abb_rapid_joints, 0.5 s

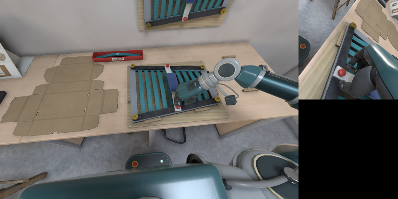R joints 61 82 -72 128 110 -59 -55, 343 -185 70, 0 0 -100, -1 100 0, 15, tips 15 25 124, 15 69 125, 6 43 74, -10 40 66, -22 39 59. Torso joints 599. Base. Head -6 60. Camera 118 -11 534, 49 -5 -87, -10 -100 0
MoveAbsJ [61.2,82.0,-72.2,127.8,109.6,-59.3,-54.5], vmax, fine, tool0;
g_MoveTo 15.4;
Set_thumb [15.4,25.4,124.3];
Set_index [14.9,68.7,125.4];
Set_middle [6.4,43.1,73.9];
Set_ring [-9.7,40.1,65.7];
Set_little [-21.5,39.2,59.2];
Set_torso [599.1];
Set_base [0.0,0.0,0.0];
Set_head [-5.7,60.2];

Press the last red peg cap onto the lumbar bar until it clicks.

MoveAbsJ [59.8,83.4,-72.7,126.7,110.4,-58.7,-57.7], vmax, fine, tool0;
g_MoveTo 15.3;
Set_thumb [15.3,25.3,124.3];
Set_index [14.7,68.3,125.4];
Set_middle [6.2,43.3,73.5];
Set_little [-21.2,39.0,58.7];
